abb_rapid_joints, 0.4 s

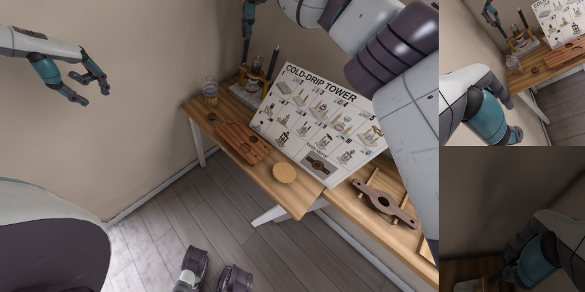R joints 122 -1 -76 43 70 -65 19, 991 185 287, -1 2 -100, 90 44 0, 11, tips 21 41 153, 30 69 154, 5 75 154. L joints -6 62 69 136 92 -89 3, 420 479 293, 0 0 -100, -94 35 0, 22, tips 21 -29 154, 22 -87 155, 9 -55 93. Torso joints 377. Base. Camera 220 25 554, 52 19 -83, 35 -94 0
T_ROB_R: MoveAbsJ [122.3,-1.2,-75.8,43.4,69.7,-64.6,19.4], vmax, fine, tool0;
T_ROB_R: g_MoveTo 11.3;
T_ROB_R: Set_thumb [21.2,40.6,152.8];
T_ROB_R: Set_index [29.6,69.4,154.1];
T_ROB_R: Set_middle [5.3,75.2,154.1];
T_ROB_L: MoveAbsJ [-5.6,62.1,69.4,135.8,92.2,-88.5,2.6], vmax, fine, tool0;
T_ROB_L: g_MoveTo 21.6;
T_ROB_L: Set_thumb [21.3,-28.8,153.6];
T_ROB_L: Set_index [22.2,-87.0,155.0];
T_ROB_L: Set_middle [9.0,-54.6,93.0];
Set_torso [377.4];
Set_base [0.0,0.0,0.0];

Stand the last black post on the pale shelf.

T_ROB_R: MoveAbsJ [121.5,-1.1,-76.0,43.9,69.2,-64.1,19.8], vmax, fine, tool0;
T_ROB_R: g_MoveTo 0.1;
T_ROB_R: Set_thumb [23.2,56.6,147.8];
T_ROB_R: Set_index [29.4,61.9,151.6];
T_ROB_R: Set_middle [6.3,68.2,152.2];
T_ROB_L: g_MoveTo 21.2;
T_ROB_L: Set_thumb [21.9,-29.0,153.6];
T_ROB_L: Set_index [22.9,-86.5,155.0];
T_ROB_L: Set_middle [9.0,-54.7,93.2];
Set_base [-0.1,-0.2,0.0];
